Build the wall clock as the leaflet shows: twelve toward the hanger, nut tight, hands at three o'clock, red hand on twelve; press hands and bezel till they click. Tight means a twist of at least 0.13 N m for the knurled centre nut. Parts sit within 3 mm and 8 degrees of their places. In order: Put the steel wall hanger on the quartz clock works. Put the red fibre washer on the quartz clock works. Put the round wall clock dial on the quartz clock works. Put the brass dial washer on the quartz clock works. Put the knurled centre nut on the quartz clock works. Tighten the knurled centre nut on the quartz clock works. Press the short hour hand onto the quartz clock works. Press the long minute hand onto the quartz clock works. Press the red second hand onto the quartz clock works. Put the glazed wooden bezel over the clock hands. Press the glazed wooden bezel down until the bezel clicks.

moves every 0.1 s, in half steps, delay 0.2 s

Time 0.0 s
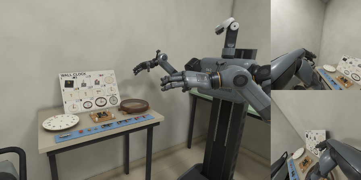C516 R512545562463547420412509547096t517487622i529606624m506607625r482607621e616582605 L540538415445557562584539538096t517513622i529394624m506393625r482393621e657577402

hold
R500496500 L500496500
R500484500e500484500 L500484500e500484500
R500470500e502468499 L500470500e500468500
R500458500e500458500 L502456499e500458500
R503448501e494454505 L502448499e496454497
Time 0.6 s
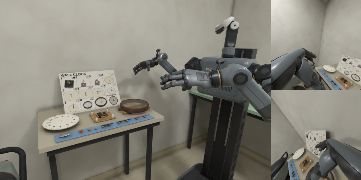C516 R512543562463547420412509547096t517487622i529606624m506607625r482607621e616581605 L540535415445557562584539538096t517513622i529394624m506393625r482393621e657576402

R500450500e496456505 L500450500e496456497
R500458500e498458501 L500458500e500458500
R500458500e500458500 L500458500e500458500
R500458500e500458500 L500458500e500458500
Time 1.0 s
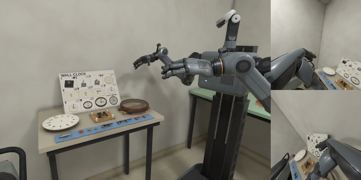C516 R512533562463547420412509547096t517487622i529606624m506607625r482607621e615571606 L540525415445557562584539538096t517513622i529394623m506393625r482393621e657566402

R500458500e500458500 L500458500e500458500
R500460500e502460499 L500460500e500458500
R500460500e502460499 L500460500e500460500
R500460500e502460499 L500460500e500460500
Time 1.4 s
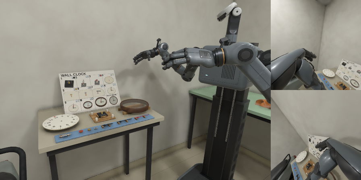C516 R512524562463547420412509547096t517487622i529606624m506607625r482607621e615562606 L540516415445557562584539538096t517513622i529394623m506393625r482393621e657557402

R500466500e504462495 L500466500e504462503
R500480500e507474492 L501480502e506474504
hold
L500500500
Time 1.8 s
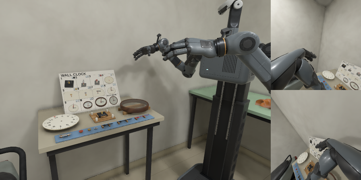C516 R512516562463547420412510547096t517487622i529606624m506607625r482607621e616553605 L540508415445557562584539538096t517513622i529394623m506393625r482393621e657549402

hold
R500498500
hold
B501500500
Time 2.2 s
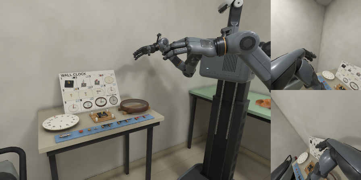C516 R512516562463547420412509547096t517487622i529606624m506607625r482607621e616552604 L540508415445557562584539538096t517513622i529394623m506393625r482393621e657547402

B506500500
B513500501
B520500501
B527500502
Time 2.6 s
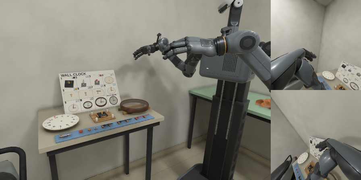C516 R512515561462547420412509547096t517487622i529606624m506607625r482607621e616552604 L540508414445557561584539538096t517513622i529394623m506393625r482393621e657547402

B534500502
B540500503
B546500503
B552500503
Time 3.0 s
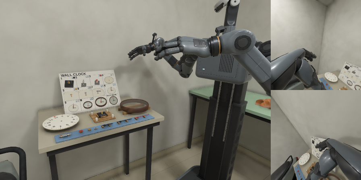C516 R501516552463547420412509546096t517487622i529606624m506607625r482607621e607552597 L530508406445557561584539538096t517513622i529394623m506393625r482393621e649547395

B557500503
B561500504
B564500504
B568500504
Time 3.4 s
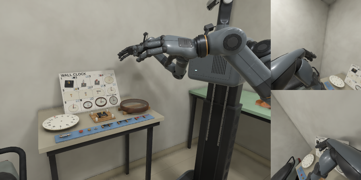C516 R483516536464547420412509546096t517487622i529606624m506607625r482607621e589552583 L513508390445557561583539539096t517513622i529394623m506393625r482393621e633547381

B571500504
B572501504
B573501504
B573500503
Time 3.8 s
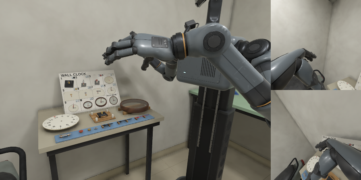C516 R460516516464547419411509545096t517487622i529606624m506607625r482607621e566552564 L491508370444557560583539540096t517513622i529394623m506393625r482393621e612547362

B572500502
B571500504
B570501505
B567500504
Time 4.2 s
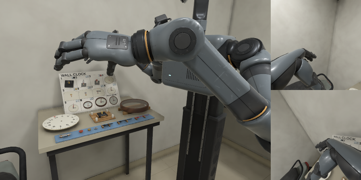C516 R439516496465547419411509544096t517487622i529606624m506607625r482607621e541552543 L471508350443557560582539541096t517513622i529394623m506393625r482393621e589547342

B563500502
B559500502
B555500503
B550500503
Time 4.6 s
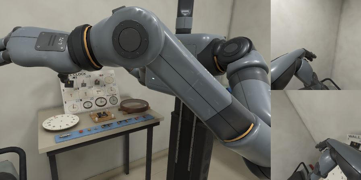C516 R414516473466547419410509543096t517487622i529606624m506607625r482607621e518552523 L448509328443557559582539542096t517513622i529394623m506393625r482393621e569547323

B544500503
B538500503
B531500502
B525500501
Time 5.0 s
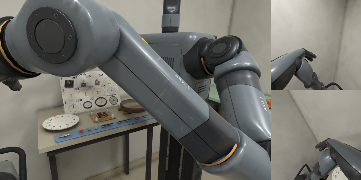C516 R398516458467547418410510542096t517487622i529606624m506607625r482607621e501552508 L434509313442557559582539543096t517513622i529394623m506393625r482393621e553547308

B518500501
B510500500
hold
hold
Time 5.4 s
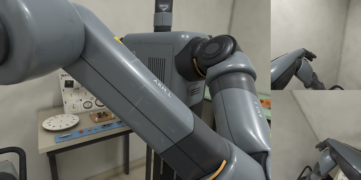C516 R390516451467547418410510542096t517487622i529606624m506607625r482607621e493552500 L427509306442557558581539543096t517513622i529394623m506393625r482393621e545547301

hold
hold
hold
hold
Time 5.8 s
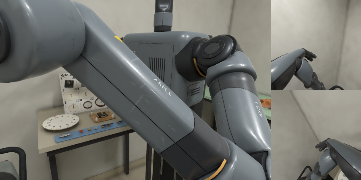C516 R391515451467547418410509542096t517487622i529606624m506607625r482607621e492552500 L427508307442557558581539543096t517513622i529394623m506393625r482393621e545547300

hold
hold
hold
hold
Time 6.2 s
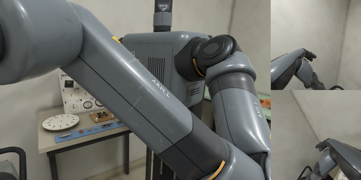C516 R391516451467547418410509542096t517487622i529606624m506607625r482607621e492552500 L427508306442557558581539543096t517513622i529394623m506393625r482393621e545547300

B500500499
B500500496
B500500489
B500500481
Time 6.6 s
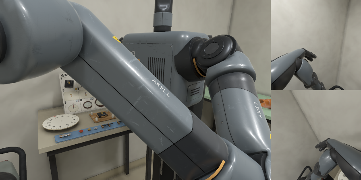C516 R391516451467547418410509542096t517487622i529606624m506607625r482607621e492552500 L427508306442557558581539543096t517513622i529394623m506393625r482393621e545547300

B500500473
R499500503 L499500503 B500500467
B500500461
R501500502 L498500501 B500500455
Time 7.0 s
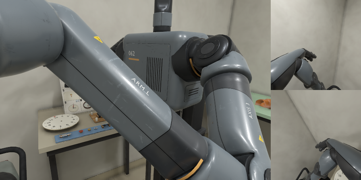C516 R393516460462547420412509547096t517487622i529606624m506607625r482607621e496552502 L421508313446557562584539538096t517513622i529394623m506393625r482393621e539547300

B501500450
L499500503 B501500444
R501500502 L499500503 B500500439
B500500434
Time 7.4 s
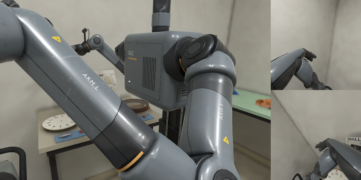C516 R401516479452547426420509559096t517487622i529606624m506607625r482607621e508552506 L407508329455557569588539526096t517513622i529394623m506393625r482393621e524547300

B500500430
B500500425
B500500422
B501500419
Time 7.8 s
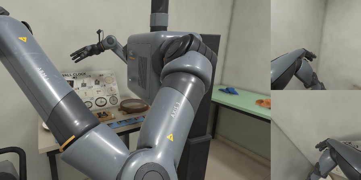C516 R417516503438547437433509574096t517487622i529606624m506607625r482607621e526552508 L393508356469557576592539508096t517513622i529394623m506393625r482393621e502547303

R501500502 B501500417
B500500415
L501500502 B500500414
B500500413
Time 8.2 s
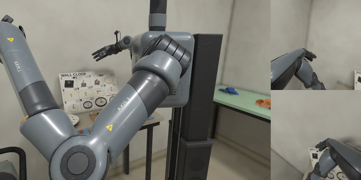C516 R441516529425547454453509588096t517487622i529606624m506607625r482607621e549552507 L383508391489557582591539485096t517513622i529394623m506393625r482393621e477547313

B500500413
B501500414
B501500416
B500500417
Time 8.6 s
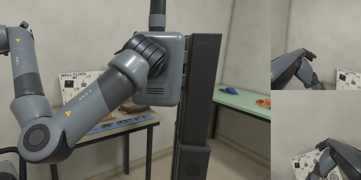C516 R474516548416547475477509597096t517487622i529606623m506607625r482607621e572552499 L382508430510557582584539463096t517513622i529394623m506393625r482393621e453547331

B500500419
B500500422
B500500426
L499500498 B501500430
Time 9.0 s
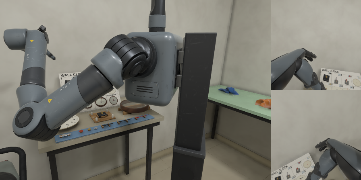C516 R508516558412547496501509600096t517487622i529606623m506607625r482607621e592552487 L391508466529557577573539443096t517513622i529394623m506393625r482393621e435547353

R497500499 B501500435
B500500440
L499500498 B500500445
L501498497 B500500451
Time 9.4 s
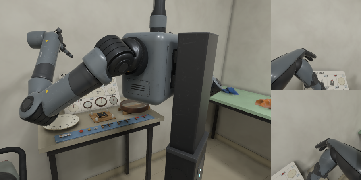C516 R538516560413547514521510597096t517487622i529606623m506607625r482607621e605552473 L404508493544557569560539430096t517513622i529394623m506393625r482393621e424547374

B500500457
B500500463
R497500499 L497500499 B500500469
B500500476
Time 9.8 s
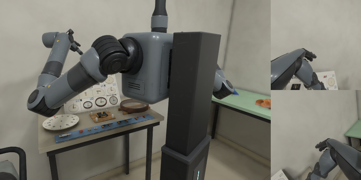C516 R558516557416547526535509593096t517487622i529606623m506607625r482607621e614552461 L417508510554557562549539422096t517513622i529394623m506393625r482393621e420547391

R497498499 B500500484
R497498499 L498500496 B500500491
hold
hold
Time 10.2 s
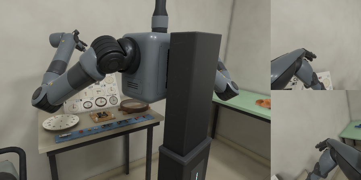C516 R567516555418547532541510591096t517487622i529606624m506607625r482607621e617552455 L423508518558557559544539419096t517513622i529394623m506393625r482393621e418547399

hold
hold
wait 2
Lm500509501r500504501
Lm500534493r502523500
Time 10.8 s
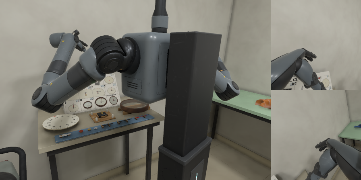C516 R568516555418547532541509591096t517487622i529606624m506607625r482607621e617552454 L423508518558557559544539419096t517513622i529394623m506393625r482393621e418547400

Li500501500m500555472r505557482
Lm500551457r505560457
Lm500529461r503541450
hold
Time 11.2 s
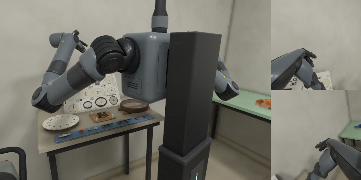C516 R567516555418547532541509591096t517487622i529606623m506607625r482607621e617552454 L423508518558557559544539419079t517513622i529395624m506438609r486434615e418547400

hold
Lm500501495r500500494
R502500499 Lr500499496
Rm500491501r500497501 Lm500500497
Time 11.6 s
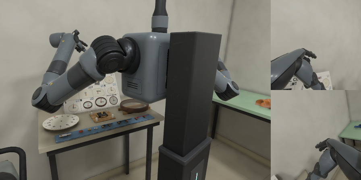C516 R567516555418547532541509591096t517487622i529606624m506607625r482607621e617552454 L423508518558557559544539419071t517513622i529395624m506456578r487460571e418547400

Rm500466493r502477499
Rm500445472r505443481
Ri500499500m500449457r505439456
Rm500471461r503459450
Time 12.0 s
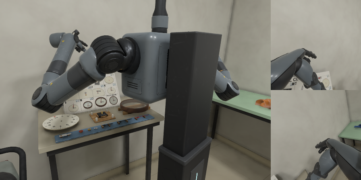C516 R568516555418547532541509591091t517487622i529606624m506585622r483593622e617552454 L423508518558557559544539419071t517513622i529395624m506456575r487459567e418547400

hold
hold
Rm500499495r500500495
Rt500504501i499491501r500501496 L502502499499502503500t500496501i499509501
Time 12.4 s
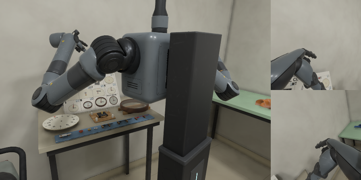C516 R568516555418547532541509591071t517487622i529605624m506544579r487539571e617552454 L423508518558557559544539419071t517513622i529395624m506456575r487459567e418547400

R500498500t500509502i499486502 L504510500497504508500t500491502i499514502
R498496501t500511502i499484498 L507522496496508518500t500489502i499516498
Rt500512500i499487492 L512540492493514530500t500488500i499513492
Rt500511495i499488486 L516556487490522543500t500489495i499512486
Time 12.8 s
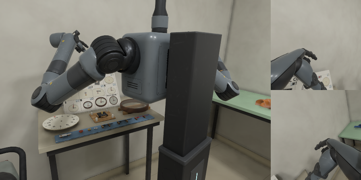C516 R568515555418547532541509591059t517493623i528594625m506544575r487540567e617552454 L424510517556560557540540418060t517507623i528406625m506456575r487459567e418547400

Rt500510492i499489487 L517572480486532556500t500490492i499511487
Rt500512485i500497493 L518584473483540565500t500488485i499510492
Rt500511488i500497497 L514592466482546570500t500489488i499510497
Rt500505500i500497498m500500499 L508594458482552570500t500489491i499506499
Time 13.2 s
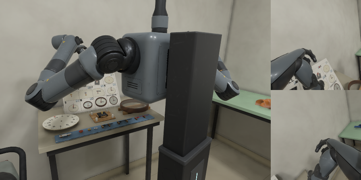C516 R568515555418547532541509591036t517508618i527577611m506544575r487540567e618552455 L426524513540582541509541409036t517492618i527423611m506456575r487459567e415544396

Rt500496503i500500499 L500592451482556565500t500490497i499505500
Rt500502498i500499500 L494590445482558561500t500494499i500504500
Rt501510495i500491497m500500499r500500499 L488584441482562556500
Rt502523492i499481493m500500497r500500497 L483578437481564550500t500499500
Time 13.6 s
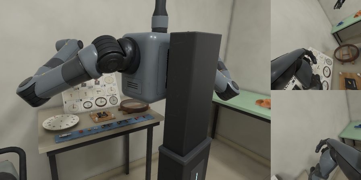C516 R568515555418547532541509591030t517513614i527576609m506544574r487540567e618552455 L426545503506598519457520412019t517479608i526431609m506456575r487459567e412538393

Rt500498498i500501501m500500501r500500501 L479572432482568543500t500498500
Rt499495499i500506503r500500501 L476568427481570539500t500498500
Rt499489500i501512504 L474562423481570532500t500499499i500502499r500500499
L473558421478572527500t500501500i500500499
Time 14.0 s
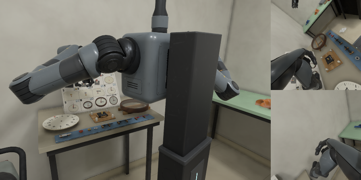C516 R568515555418547532541509591014t518525608i526567607m506543574r487540566e618552455 L422562489477597510419487443015t517476608i526433609m506456575r487459567e410534388

L473552420479572520500t500499500i500499500
L474548419480574514500
L476542413479572506500t500498500
L478538413478570500500
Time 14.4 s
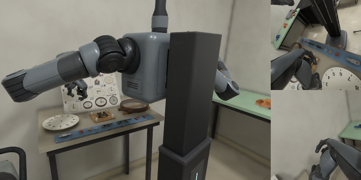C516 R567515555418547532541509591025t517517607i527575609m506544575r487540566e618552455 L416574471466593512406466496014t517475608i526433609m506456575r487459566e409530382

L479532414479568495500
R502500499 L484526421482562491500
L488520432484550490500e499476476
L491516446487538491500e495466482
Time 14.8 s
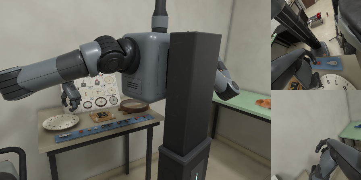C516 R567515555418547532541509591026t517517607i527575609m506544575r487540566e617552455 L412581453474595515417470548013t517474608i526433609m506456575r487459566e409526375

L494510462490526494500e496474488
L496504479495514496500
L500502491496506497500
hold
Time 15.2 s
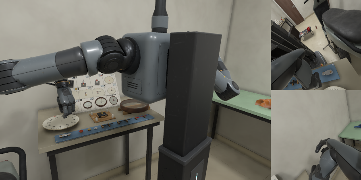C516 R568515555418547532541509591026t517517607i527575609m506544575r487540566e617552454 L411584442483598513431479570013t517474608i526433609m506456575r487459566e409521370

hold
hold
R498500501
R490498503498500505500
R479496506498498514500e497502508
